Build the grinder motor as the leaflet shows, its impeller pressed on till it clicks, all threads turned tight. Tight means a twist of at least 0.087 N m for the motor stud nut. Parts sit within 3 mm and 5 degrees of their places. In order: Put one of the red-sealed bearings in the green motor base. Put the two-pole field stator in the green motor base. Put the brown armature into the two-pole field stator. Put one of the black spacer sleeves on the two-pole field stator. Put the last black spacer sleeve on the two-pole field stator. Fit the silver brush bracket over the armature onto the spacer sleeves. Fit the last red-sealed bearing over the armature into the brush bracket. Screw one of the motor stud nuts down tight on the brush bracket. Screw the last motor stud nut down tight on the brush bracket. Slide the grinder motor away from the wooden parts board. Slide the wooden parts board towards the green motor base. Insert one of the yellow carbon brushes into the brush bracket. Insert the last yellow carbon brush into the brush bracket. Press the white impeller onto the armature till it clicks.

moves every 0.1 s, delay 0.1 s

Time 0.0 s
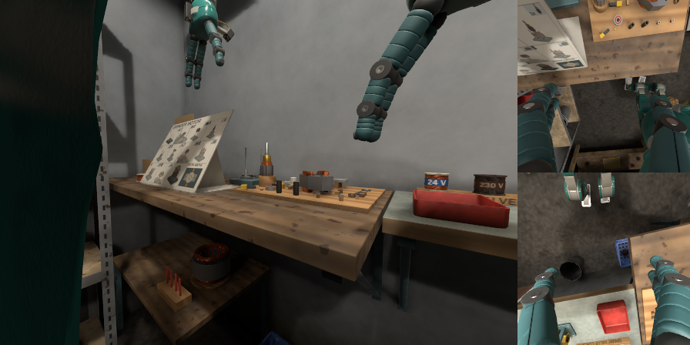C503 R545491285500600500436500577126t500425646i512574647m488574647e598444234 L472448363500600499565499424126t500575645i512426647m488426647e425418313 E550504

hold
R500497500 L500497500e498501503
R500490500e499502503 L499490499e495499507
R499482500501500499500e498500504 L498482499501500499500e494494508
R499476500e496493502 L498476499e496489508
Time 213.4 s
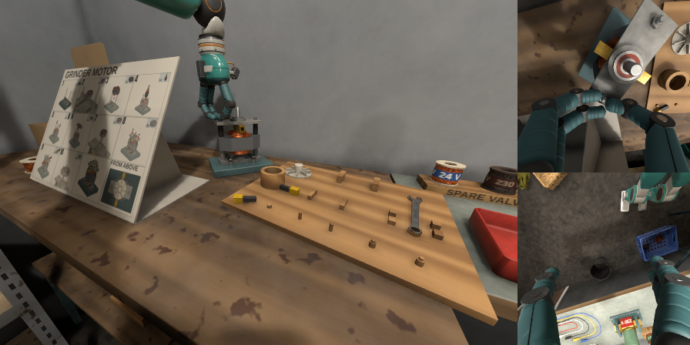C523 R602501199500600500429500571126t500425646i512574647m488574647e593443125 L478516375500600500559500419001t500511630i512489632m488495630e420446329 E544523

L499501503500551500500i500505497
L499500501500510500500t500499500i500501500m500501500
L500500499500465500500t500501500i500499500m500498501
L501501498500445500500t500502500i500497500m500496501e500496499
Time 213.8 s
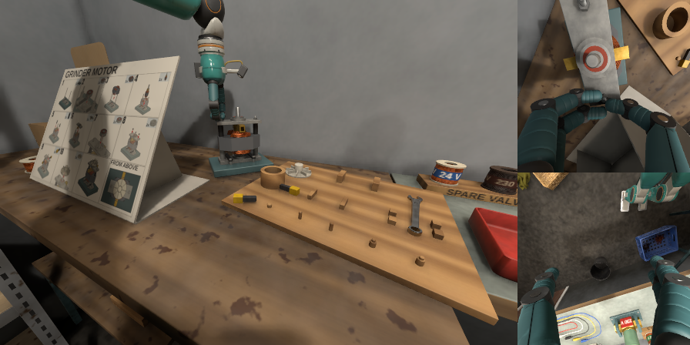C523 R602501199500600500429500571126t500425646i512574647m488574647e593443125 L477516376500600500525500403000t500511630i512490631m488497629e419447329 E544523

L502501498500441500500t500504500i500496501m500494501
L503500498500441500500
L503501499500445500500t500502500i500498500m500495500
L502500500500466500500t500499500i500499500m500496500
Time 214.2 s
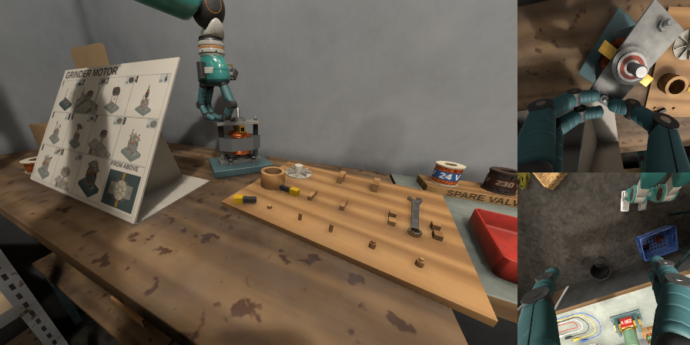C523 R602501199500600500429500571126t500425646i512574647m488574647e593443125 L478516375500600500590500457008t500515630i512487632m488492630e420446329 E544523

L500501500500488500500t500499500
L500500500500498500500
hold
L500500500
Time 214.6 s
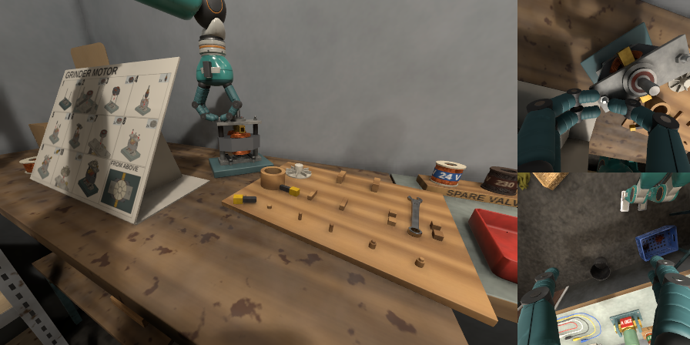C523 R602501199500600500429500571126t500425646i512574647m488574647e593443125 L479516375500600500597500476009t500514630i512487631m488488630e420446329 E544523

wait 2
L501500499
L502500498t500495499i500505499m500504500
Lt500494499i500506499m500505500
hold
Lt500496500i500500499m500505500
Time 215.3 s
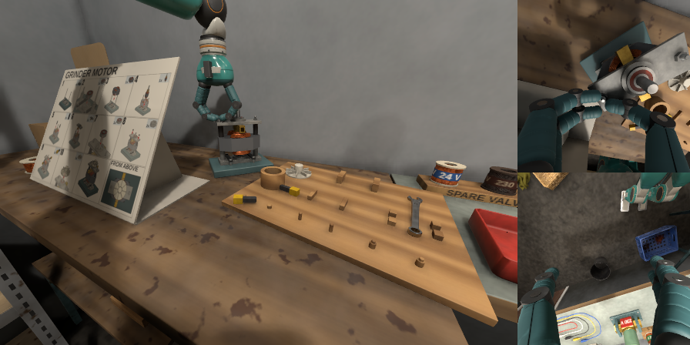C523 R602501199500600500429500571126t500425646i512574647m488574647e593443125 L479516374500600500597500476002t500510630i512489632m488493630e420446329 E544523

Lt500497497i500504497m500502498
Lt500489492i500511493m500508495
L500501500t500483486i500518489m500512491
Lt500481484i500520488m500513491
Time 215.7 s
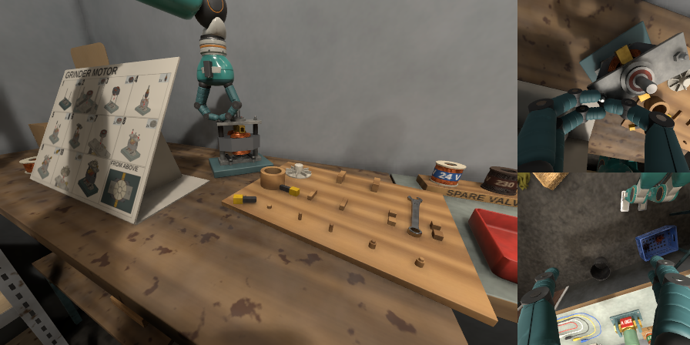C523 R602501199500600500429500571126t500425646i512574647m488574647e593443125 L479516374500600500597500476000t500508629i512488631m488499627e420446329 E544523

Lt500480484i500522487
Lm500509494
Lm500509494
Lt500480483i500523486
Lm500510493
L499501500500502500500
L499501500500512500500
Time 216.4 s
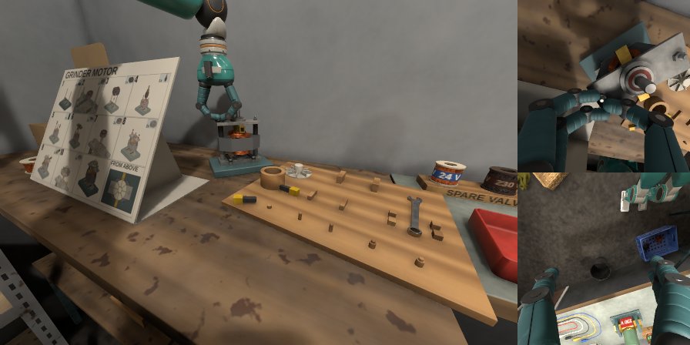C523 R602501199500600500429500571126t500425646i512574647m488574647e593443125 L479516374500600500597500475000t500508630i512487631m488502627e420446329 E544523

L498501500500524500500
L498501500500529500500
L498501500499530500500
L498501501499530500500e500499500
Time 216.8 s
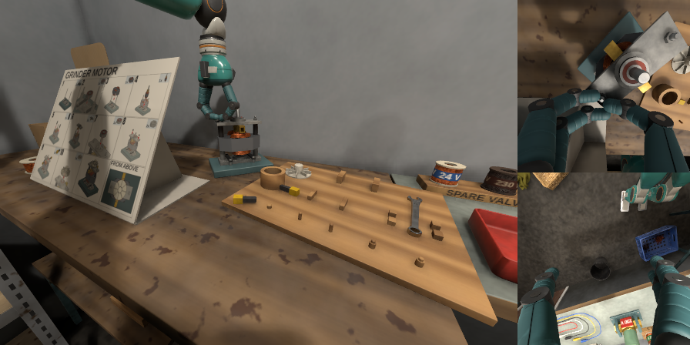C523 R602501199500600500429500571126t500425646i512574647m488574647e593443125 L479516374500600500583500444000t500508630i512487631m488502627e420447329 E544523

L498501501500530500500
L498501501500530500500
L499501501500528500500
L499501501500518500500
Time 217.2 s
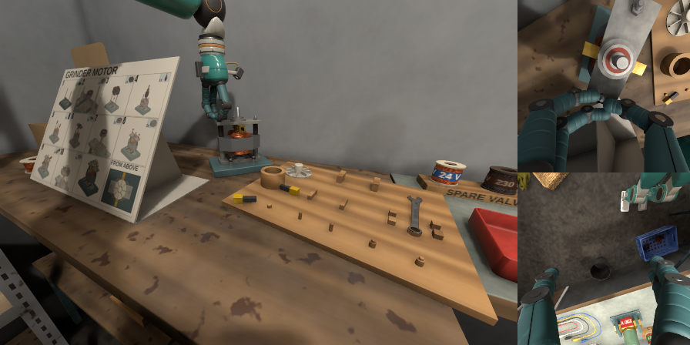C523 R602501199500600500429500571126t500425646i512574647m488574647e593443125 L478516375500600500551500414000t500508630i512487631m488502627e419447329 E544523

hold
hold
L500501501500513500500
L499501501500525500500
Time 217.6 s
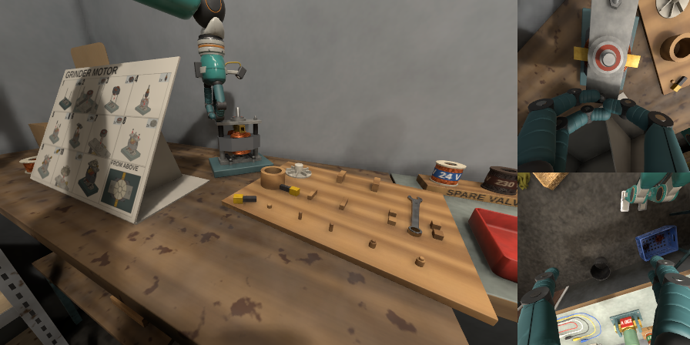C523 R602501199500600500429500571126t500425646i512574647m488574647e593443125 L478516375500600500539500408000t500508630i512487631m488502627e419447329 E544523

L499501501500529500500
L500500502499530500500e501498500
L500500502499530500500
L500501501500530500500
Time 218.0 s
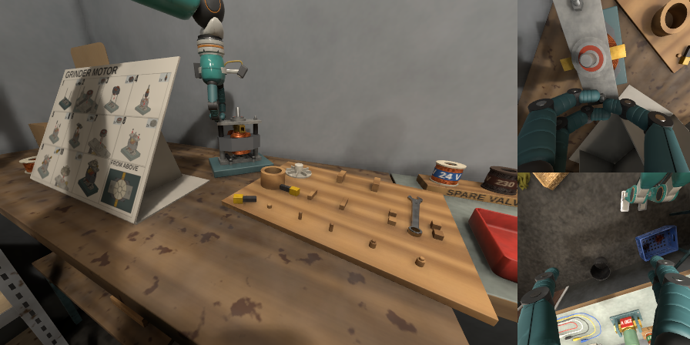C523 R602501199500600500429500571126t500425646i512574647m488574647e593443125 L477516375500600500496500400000t500508630i512487631m488502627e420447329 E544523

L500501501500530500500
L501500501500528500500
L501500501500517500500
hold
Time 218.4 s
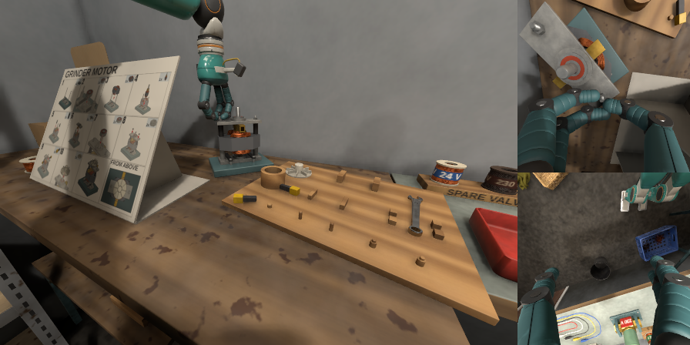C523 R602501199500600500429500571126t500425646i512574647m488574647e593443125 L477516376500600500454500411000t500508630i512487632m488502627e419447329 E544523

hold
Lt500484488i500519490m500507495
Lt500494496i500507497m500502498
Lt500501500i500499500m500499500
Lt500502500i500498500m500498500
Lt500504500i500496500m500496500
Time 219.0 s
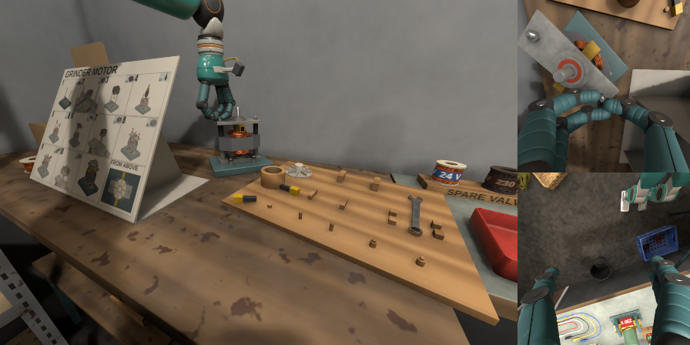C523 R602501199500600500429500571126t500425646i512574647m488574647e593443125 L477516376500600500454500411000t500508630i512487632m488501627e420447329 E544523

Lt500505500i500495500m500496500
Lm500490502
Li500498499m500491502
L500501500500497500500i500500499m500492502
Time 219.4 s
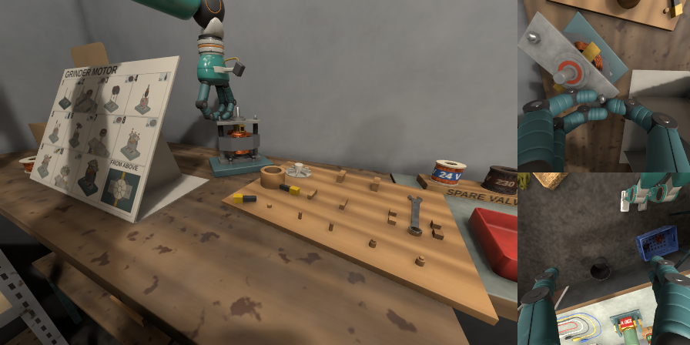C523 R602501199500600500429500571126t500425646i512574647m488574647e593443125 L478516376500600500454500411009t500513630i512482631m488492629e420447329 E544523

L500501499500480500500i500502499
L500500498500462500500i500504500m500497501
L500500498500454500500i500505500
L500500498500453500500m500499501e500495499
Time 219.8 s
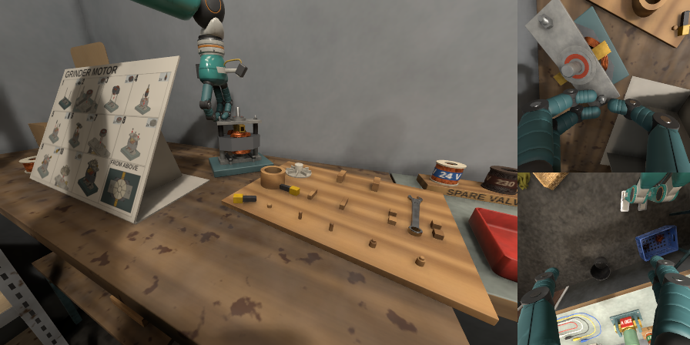C523 R602501199500600500429500571126t500425646i512574647m488574647e593443125 L478516375500600500491500400010t500514630i512485631m488488630e419447329 E544523

L501500498499453500500
L502500498499452500500
L502501498500452500500
L502500499500452500500
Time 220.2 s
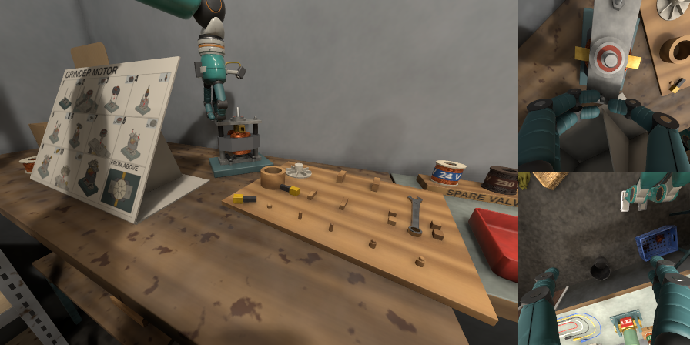C523 R602501199500600500429500571126t500425646i512574647m488574647e593443125 L478516375500600500559500419009t500514630i512487631m488487631e420446329 E544523

L502500499500452500500
L502500499500456500500
L502500500500473500500
L501500500500490500500
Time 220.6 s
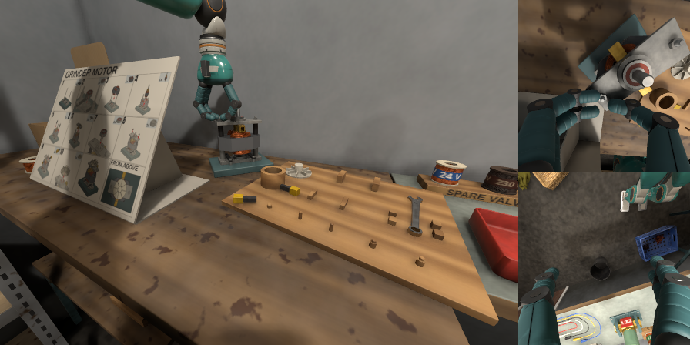C523 R602501199500600500429500571126t500425646i512574647m488574647e593443125 L479516374500600500597500475009t500514630i512487631m488487631e420446329 E544523

hold
hold
hold
Lt500496500m500504500
Lt500495500m500505500
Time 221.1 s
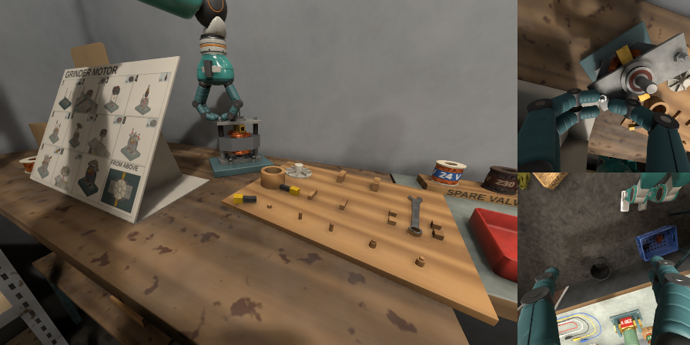C523 R602501199500600500429500571126t500425646i512574647m488574647e593443125 L479516374500600500597500477007t500512630i512487631m488489631e420446329 E544523

Lm500505500
Lt500496500m500505500
Lt500499500m500505500
Lt500494495i500507496m500505496
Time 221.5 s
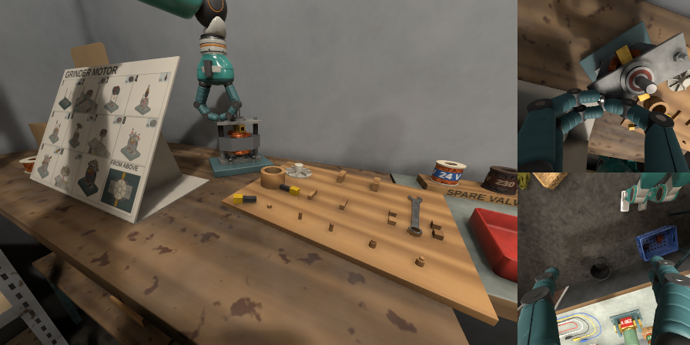C523 R602501199500600500429500571126t500425646i512574647m488574647e593443125 L479516374500600500597500477001t500509630i512487631m488495631e420446329 E544523

Lt500487489i500514492m500510492
Lt500481483i500519488m500513489
Lt500482484m500511492
Lt500480484i500520488m500510493
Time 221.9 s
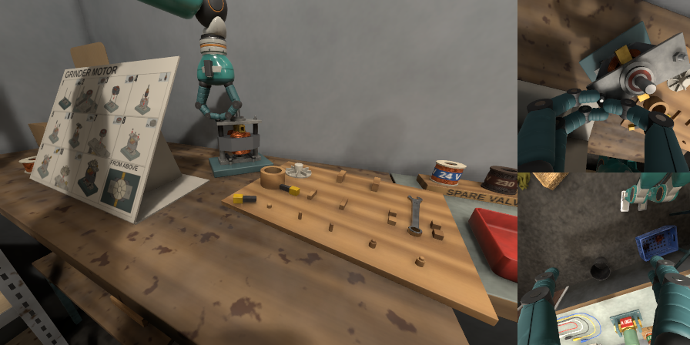C523 R602501199500600500429500571126t500425646i512574647m488574647e593443125 L479516374500600500597500477000t500508629i512487631m488500627e420446329 E544523

Li500521488
Lm500510493
Li500522487
L499500500500502500500
L498500500500513500500e499497499
L497500500500524500500
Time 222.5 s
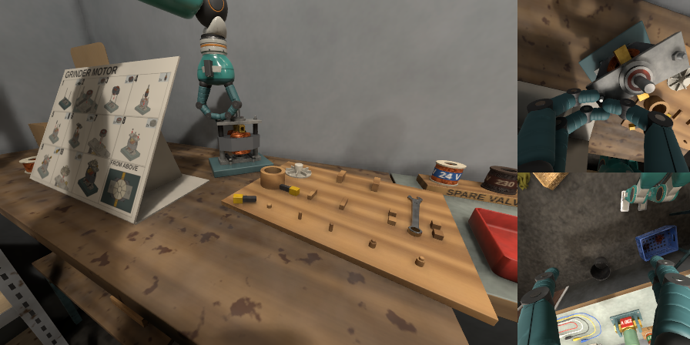C523 R602501199500600500429500571126t500425646i512574647m488574647e593443125 L479516374500600500593500464000t500507629i512487631m488501627e420446329 E544523

L497500500500529500500
L497500501500530500500
L497500501500530500500
L498500501500528500500
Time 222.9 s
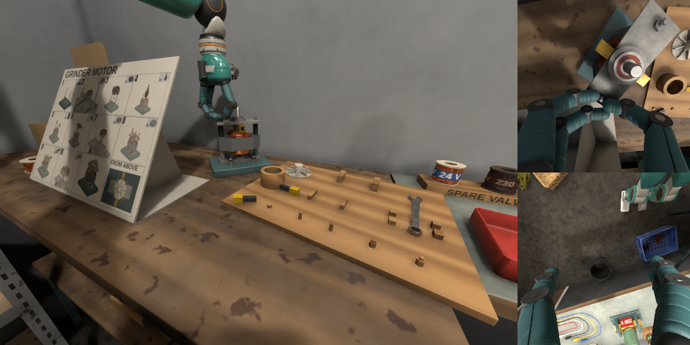C523 R602501199500600500429500571126t500425646i512574647m488574647e593443125 L479516374500600500572500431000t500507629i512486631m488501627e420446329 E544523

L498500501500517500500
L499500501500506500500
hold
hold
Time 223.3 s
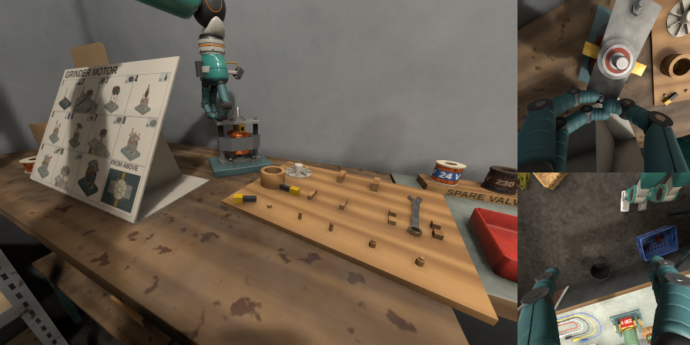C523 R602501199500600500429500571126t500425646i512574647m488574647e593443125 L478516374500600500561500420000t500507629i512486631m488501627e419447329 E544523

L499500501500512500500
L499500501500525500500
L499500502500529500500
L499500502500529500500e500498500
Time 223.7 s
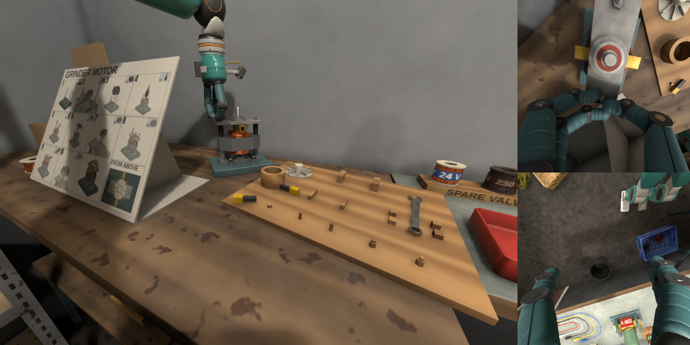C523 R602501199500600500429500571126t500425646i512574647m488574647e593443125 L478516375500600500534500406000t500507629i512486631m488501627e419447329 E544523

L499500502500529500500
L499500502500528500500
L500500502499518500500
hold
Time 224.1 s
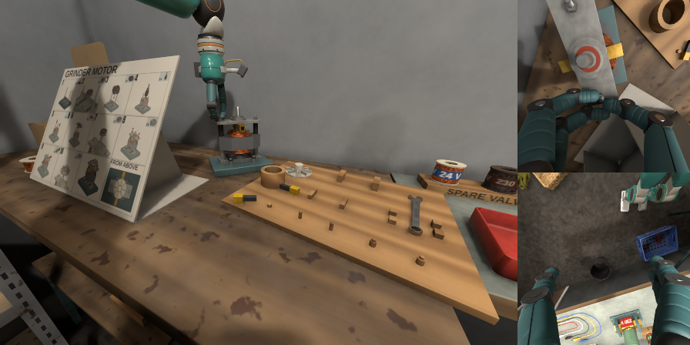C523 R602501199500600500429500571126t500425646i512574647m488574647e593443125 L477515375500600500498500400000t500507629i512486631m488501627e419446329 E544523

hold
hold
L500500501500512500500t500480484i500523486m500510492
L500500502500524500500
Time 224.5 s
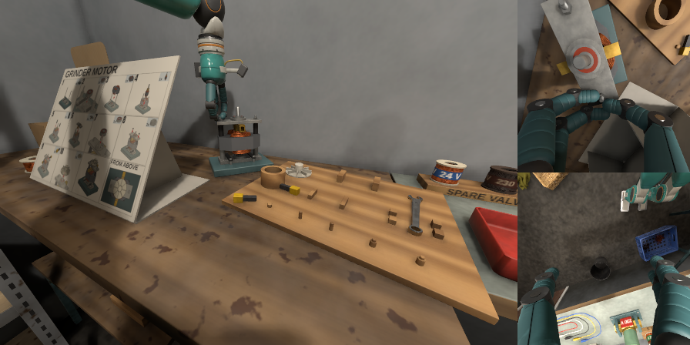C523 R602501199500600500429500571126t500425646i512574647m488574647e593443125 L477515375500600500489500401000t500507629i512486631m488501627e419447329 E544523

L501500502500528500500
L501500502500527500500
L501500501500517499500
hold
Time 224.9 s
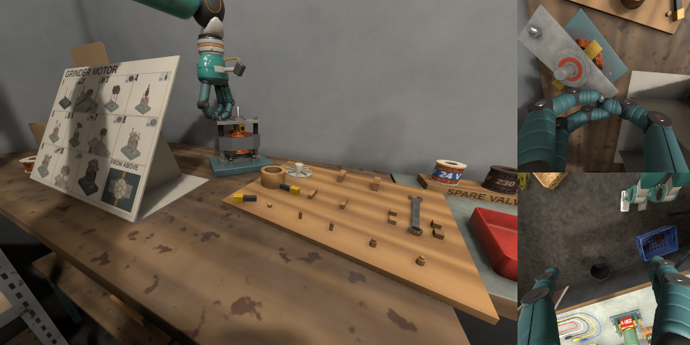C523 R602501199500600500429500571126t500425646i512574647m488574647e593443125 L477515376500600500455500411000t500507630i512486632m488501627e419447329 E544523

hold
Lt500484488i500519489m500508494
Lt500494496i500507497m500503498
Lt500501500i500499500m500499500
Lt500502500i500498500m500498500
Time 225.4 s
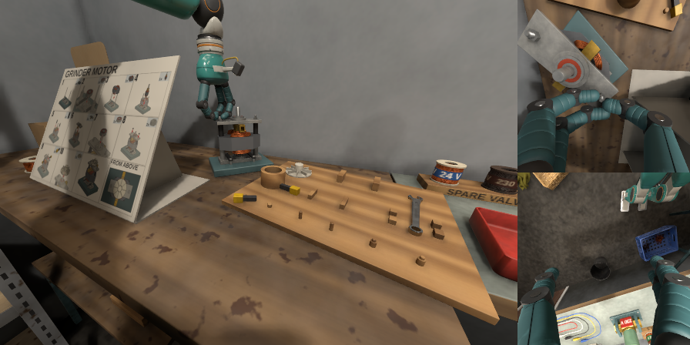C523 R602501199500600500429500571126t500425646i512574647m488574647e593443125 L477515376500600500455500411000t500507630i512486632m488501628e419447329 E544523

Lt500504500i500496500m500496500
Lt500506500i500495500m500493500
Li500499500m500490502
Li500503499m500491502
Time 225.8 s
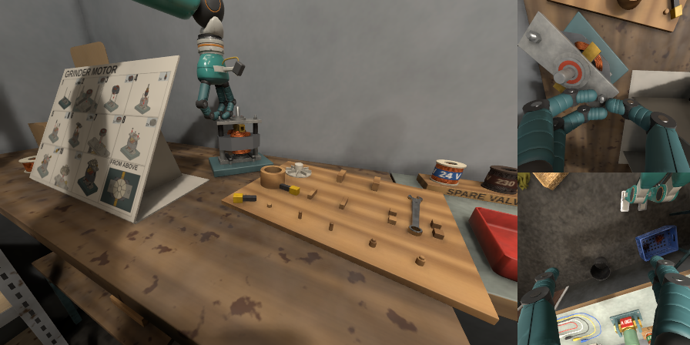C523 R602501199500600500429500571126t500425646i512574647m488574647e593443125 L478515376500600500455500411009t500513630i512483632m488493629e419447329 E544523

L500500500500497501500i500505499m500494502
L500501499500480500500
L500501498500462500500m500498501e500496499
L500500498500454500500
